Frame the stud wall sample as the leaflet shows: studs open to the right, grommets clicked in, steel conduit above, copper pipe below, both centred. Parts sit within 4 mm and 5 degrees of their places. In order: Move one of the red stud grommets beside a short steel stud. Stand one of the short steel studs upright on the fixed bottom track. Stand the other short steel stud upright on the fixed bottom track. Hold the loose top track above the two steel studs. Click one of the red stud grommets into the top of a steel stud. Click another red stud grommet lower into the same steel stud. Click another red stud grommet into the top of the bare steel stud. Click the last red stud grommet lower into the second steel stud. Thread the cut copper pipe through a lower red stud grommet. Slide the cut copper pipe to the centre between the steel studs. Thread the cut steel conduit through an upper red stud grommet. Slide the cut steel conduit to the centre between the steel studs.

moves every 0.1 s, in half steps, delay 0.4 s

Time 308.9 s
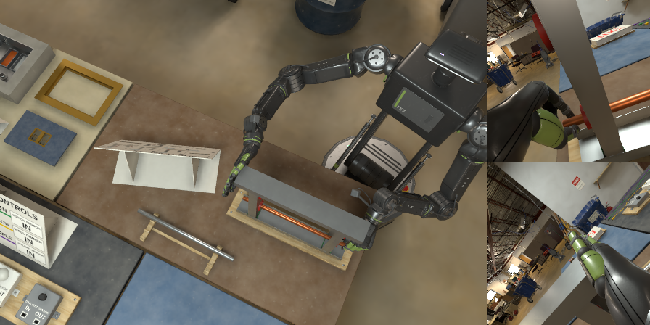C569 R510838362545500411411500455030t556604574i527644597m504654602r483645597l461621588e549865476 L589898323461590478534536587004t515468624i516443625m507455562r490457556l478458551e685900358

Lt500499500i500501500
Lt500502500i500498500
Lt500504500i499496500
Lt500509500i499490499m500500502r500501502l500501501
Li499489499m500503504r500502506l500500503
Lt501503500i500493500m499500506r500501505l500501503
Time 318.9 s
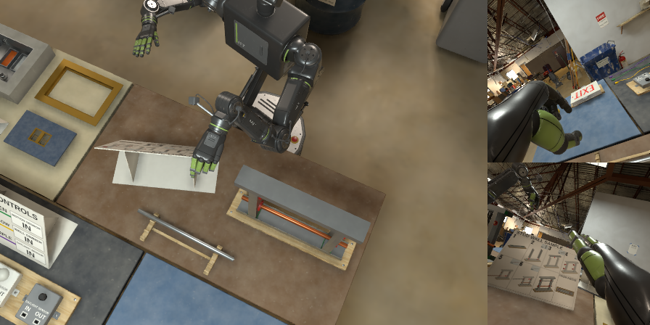C569 R415877511520558421481424438030t556604574i527644597m504654602r483645597l461621588e464894604 L464817366471587461532547582020t515478624i515429626m506456574r490459566l478461559e529849406

L473590475497504500500
L473594475499506498500
L473594475499506498500
L473594472497506500500
L475590471497506500500e515536511
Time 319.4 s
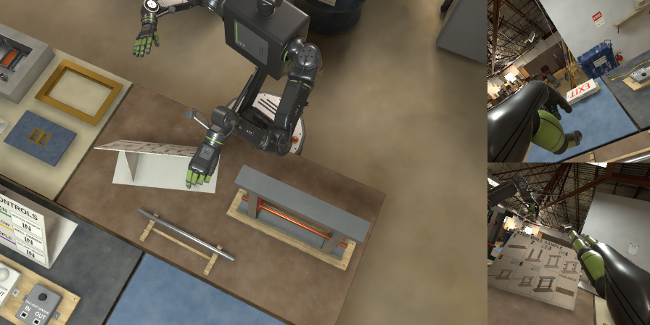C569 R415877511520558421481424438030t556604574i527644597m504654602r483645597l461621588e464894604 L457836361471587461535548581020t515478624i515429626m506456574r490459566l478461559e532862408

L480588465499504498500e516528508
L486586456500506497500
L492584447502508496500
L499582442502508496500
L503578442502506496500
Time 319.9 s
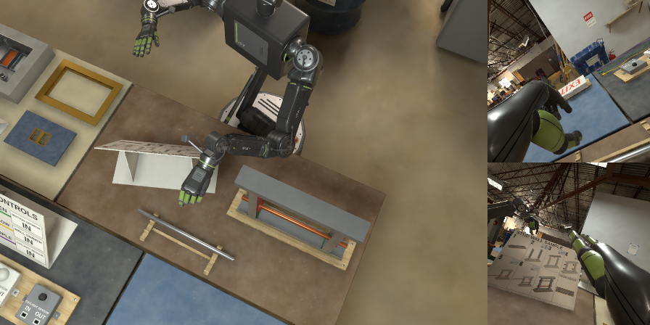C569 R415877511520558421481424438030t556604574i527644597m504654602r483645597l461621588e464894604 L450860354471587461540548578020t515478624i515429626m506456574r490459566l478461559e535872411

L504578446500504497500
L503584466496500501500
L505588489488494504500
L507586510482490505500
L507576520481488504500
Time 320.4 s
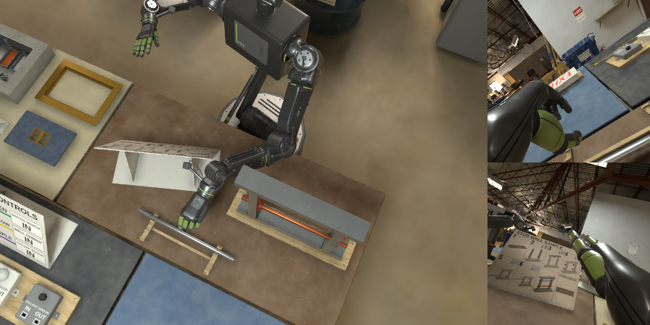C569 R415877511520558421481424438030t556604574i527644597m504654602r483645597l461621588e464894604 L448884340472590465547544576020t515478624i515429626m506456574r490459566l478461559e537875412

L505556518485490503500
L504534512491494504500
L502514506
hold
L503498500
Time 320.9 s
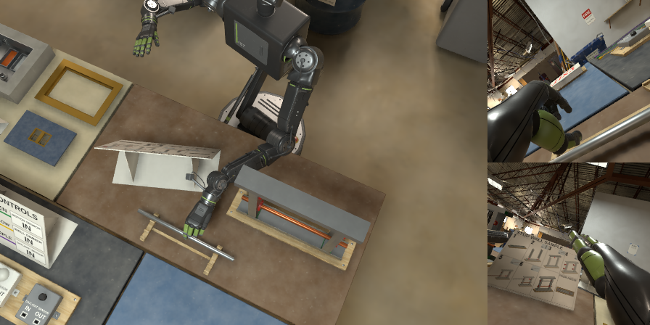C569 R415877511520558421481424438030t556604574i527644597m504654602r483645597l461621588e464894604 L449908340473583451540556573020t515478624i515429626m506456574r490459566l478461559e537888422

hold
L503498500
L502506499499500498500
L498516497
L494528495497500500500
L493540493497498500500
L495540496
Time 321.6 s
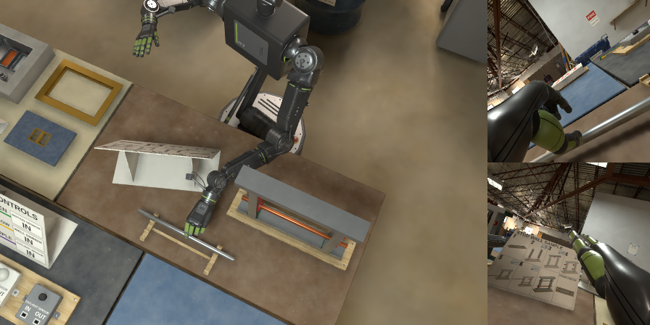C569 R415877511520558421481424438030t556604574i527644597m504654602r483645597l461621588e464894604 L449911340473582450539557572020t515478624i515429626m506456574r490459566l478461559e537890423

L497532500499500498500
L502520499
L502510499
L503504500
L503502500
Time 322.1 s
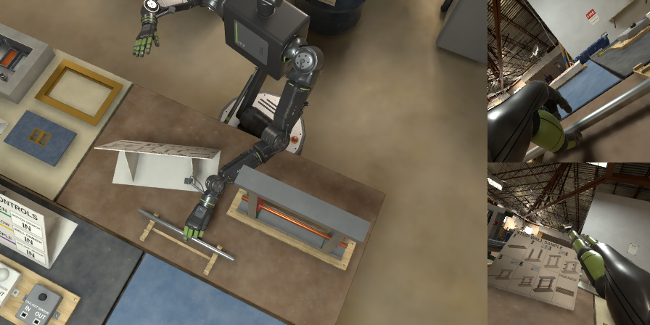C569 R415877511520558421481424438030t556604574i527644597m504654602r483645597l461621588e464894604 L447919339474582449539558571020t515478624i515429626m506456574r490459566l478461559e532890425

hold
hold
Lt500496501i500505500
hold
Lt500496500i500506500
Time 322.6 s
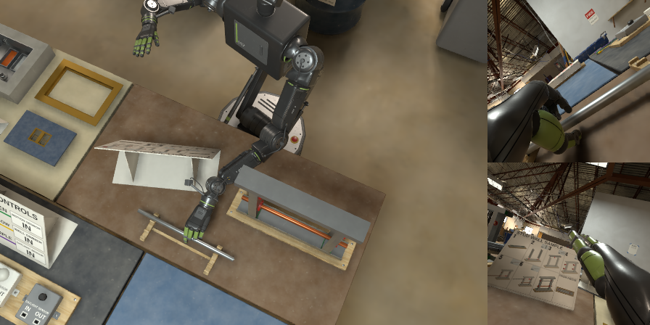C569 R415877511520558421481424439030t556604574i527644597m504654602r483645597l461621588e464894604 L447923339474582448540558571019t515476624i515429626m506456574r490459566l478461559e531890426

Lt500495500i500506500
Lt500495500i500506500
Li500506500
Lt500495500i500506500
Lt500499500i501506500
Lt500495498i501506498
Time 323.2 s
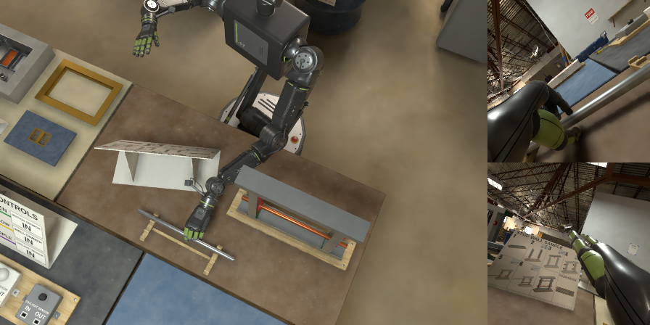C569 R415877511520558421481424438030t556604574i527644597m504654602r483645597l461621588e464894604 L447923339474582448540558571010t515471625i516436626m506456574r490459566l478461559e531890426

Lt501485495i502514494m500500497r500500498l501500498
Lt502476491i503521490r500500497
Lt503474490i504521490l501500497
Li504520491m501500497r500500497
Lr500500497l501500497
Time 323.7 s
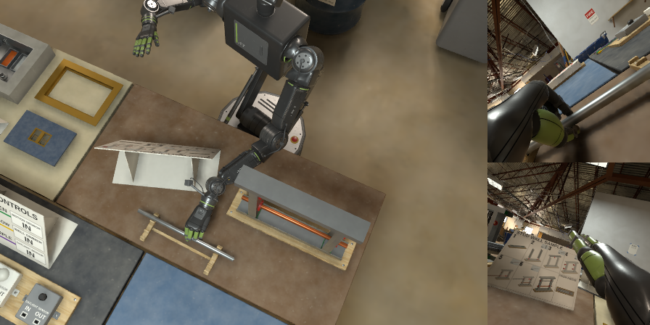C569 R415877511520558421481424438030t556604574i527644597m504654602r483645597l461621588e464894604 L447923339474582448540558571004t515468625i516442626m506456574r490459566l478461559e531890426

Lt502476491m500500497
Lm500500497r500500497l500500498
Lm500500497l500500498
hold
Lm500500497r500499497l500499498
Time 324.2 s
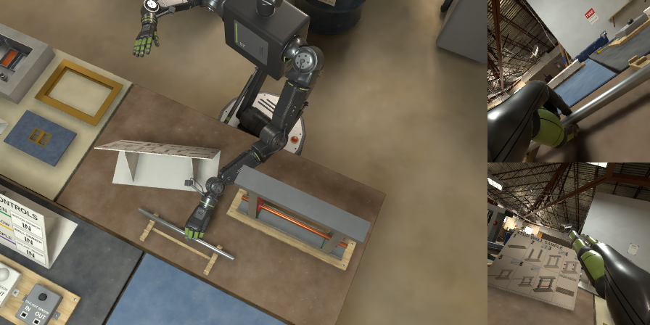C569 R415877511520558421481424438030t556604574i527644597m504654602r483645597l461621588e464894604 L447923339474582448540558571001t515466624i516444625m507456570r490460561l479461555e531890426

L503496500
L503494500
Lm500499497r500499499l500499499
hold
hold
Lt501488496i502510496m500500501
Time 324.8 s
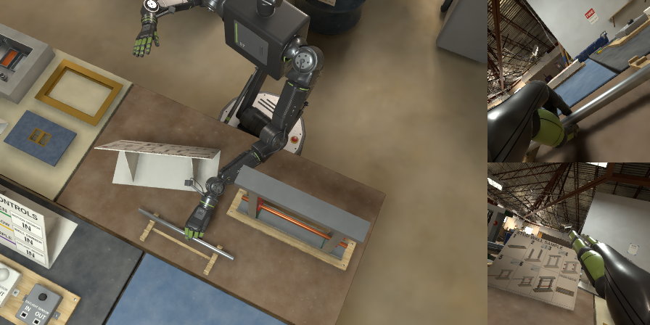C569 R415877511520558421481424438030t556604574i527644597m504654602r483645597l461621588e464894604 L447923339474582448540558571001t515466624i516444625m507456565r490459557l479460552e531890426

Lt500501500i500501500
Lt500502500i500498500r500501500
Lt500504500i499496500m500501501
Lt500506500i499491500m500501503r500501502l500501502
Li499491500m500501505r500502503l501503503
Lm500499504r500501506l500502505
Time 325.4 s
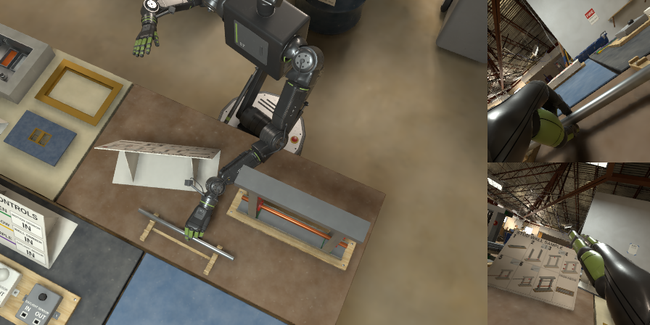C569 R415877511520558421481424438030t556604574i527644597m504654602r483645597l461621588e464894604 L447923339474582448540558571004t515468624i516443625m507455564r490458556l478459551e531890426

Lt500501500m500499504
L503498500m499499503l500500503
L502494503t500499500r500500502e507498495
L503494505m500500502r500500502l501500502
Lm500500502
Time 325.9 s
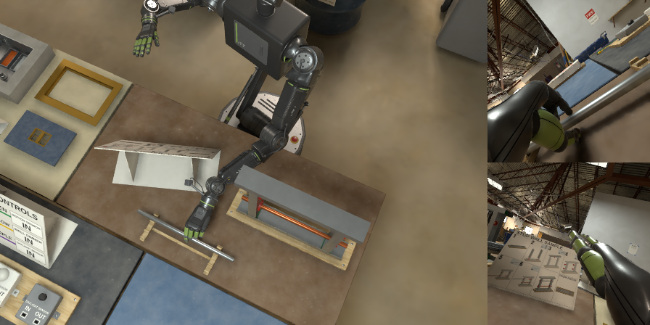C569 R415877511520558421481424438030t556604574i527644597m504654602r483645597l461621588e464894604 L447922339474582448540558571015t515474624i515434625m507456568r491461560l479461554e531890426

Lr500500502
Lt500495500i500503500m500501503l500500502
hold
L503496500t500495500r499499501
Lt500496500i500503500
